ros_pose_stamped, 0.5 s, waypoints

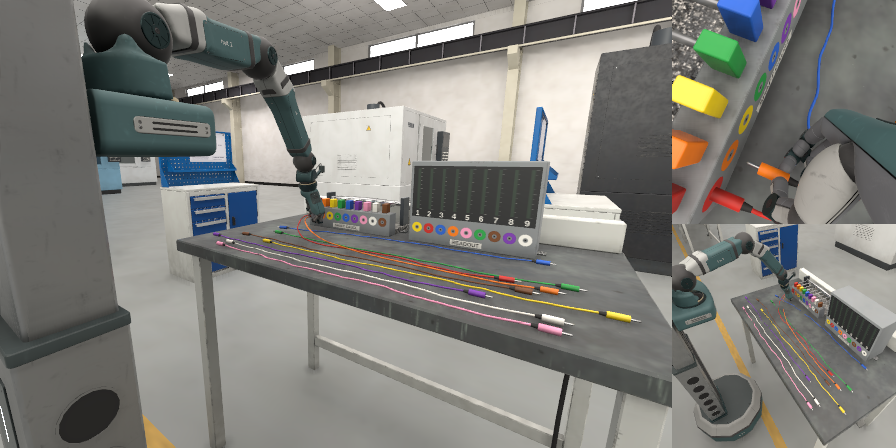R 719 174 43, 41 61 -68, -10 -71 -70, 0, tips 18 35 106, 19 55 108, 7 45 62. Base. Camera -201 -573 260, 81 56 -20, 57 -82 0
pose: {position: {x: 0.7187, y: 0.1741, z: 0.0433}, orientation: {x: -0.907, y: 0.124, z: -0.177, w: 0.361}}
gripper: {position: 0.0005}
thumb: {thumb_x: 0.0182, thumb_y: 0.0346, thumb_z: 0.1064}
index: {index_x: 0.0186, index_y: 0.0555, index_z: 0.1079}
middle: {middle_x: 0.0067, middle_y: 0.0447, middle_z: 0.0625}
base: {forward: 0.0000, left: 0.0000, turn_left: 0.000}

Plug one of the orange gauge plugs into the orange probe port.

pose: {position: {x: 0.7216, y: 0.1731, z: 0.0427}, orientation: {x: -0.907, y: 0.124, z: -0.179, w: 0.361}}
gripper: {position: 0.0000}
thumb: {thumb_x: 0.0192, thumb_y: 0.0386, thumb_z: 0.1044}
index: {index_x: 0.0196, index_y: 0.0505, index_z: 0.1059}
middle: {middle_x: 0.0067, middle_y: 0.0448, middle_z: 0.0624}
base: {forward: 0.0001, left: 0.0000, turn_left: 0.000}
